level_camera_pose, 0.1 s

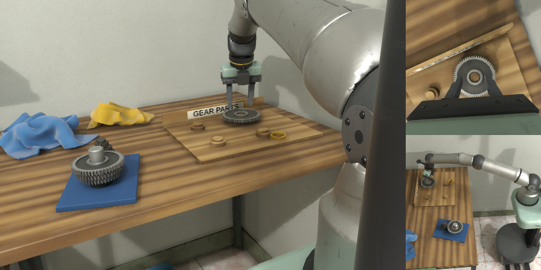R 97 287 1025, -2 97 23, 100 0 9, 51. Base. Camera 357, -2 35 93, 100 5 0
R524572506498597523600500509051 B500500500

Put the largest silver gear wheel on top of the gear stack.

R525573507498597524600500509051
